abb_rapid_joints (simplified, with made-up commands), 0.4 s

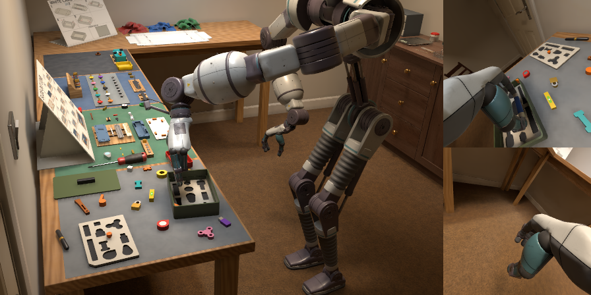R joints 11 63 -86 110 -23 -82 160, 74 -415 515, 0 -1 -100, 50 -86 1, 60, tips 21 18 153, 30 98 155, 6 98 154. L joints 115 40 -117 85 66 -90 131, 801 358 931, 0 1 -100, -15 -99 -1, 43, tips 21 -15 153, 21 -103 154, 9 -55 80. Torso joints 502. Base. Camera 1132 1605 1676, -32 -83 -45, -94 34 2
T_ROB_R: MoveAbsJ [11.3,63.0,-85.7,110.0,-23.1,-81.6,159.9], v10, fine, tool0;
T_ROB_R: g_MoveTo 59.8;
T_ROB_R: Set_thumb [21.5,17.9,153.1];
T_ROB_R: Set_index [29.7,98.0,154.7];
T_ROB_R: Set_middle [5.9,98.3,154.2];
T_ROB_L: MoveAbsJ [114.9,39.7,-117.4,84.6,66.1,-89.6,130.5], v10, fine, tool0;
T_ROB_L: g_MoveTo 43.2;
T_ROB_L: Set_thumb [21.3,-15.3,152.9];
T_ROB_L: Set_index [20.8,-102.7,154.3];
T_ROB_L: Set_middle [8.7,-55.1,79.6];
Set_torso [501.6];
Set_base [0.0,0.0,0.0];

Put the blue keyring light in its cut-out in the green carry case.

T_ROB_R: g_MoveTo 60.0;
T_ROB_R: Set_thumb [22.1,17.6,153.1];
T_ROB_R: Set_index [29.7,98.1,154.7];
T_ROB_R: Set_middle [5.9,98.4,154.3];
T_ROB_L: MoveAbsJ [112.4,38.6,-117.3,83.1,64.5,-87.6,130.4], v80, fine, tool0;
T_ROB_L: g_MoveTo 27.8;
T_ROB_L: Set_thumb [21.7,-25.0,152.1];
T_ROB_L: Set_index [21.7,-93.3,153.8];
T_ROB_L: Set_middle [8.7,-55.1,79.4];
